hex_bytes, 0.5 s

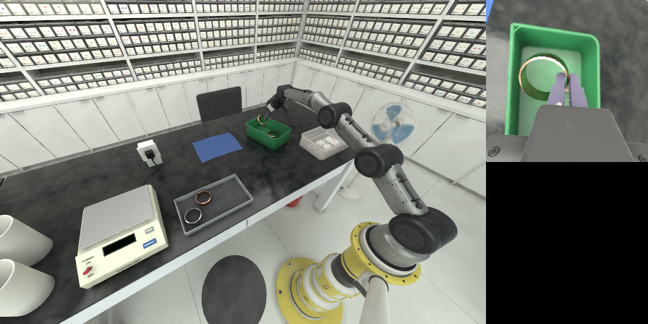R 141 479 888, -21 82 53, 74 -22 63, 6. Camera 1410, 0 69 72, 100 0 0

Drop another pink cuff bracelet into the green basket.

66B745A91800800800FFF
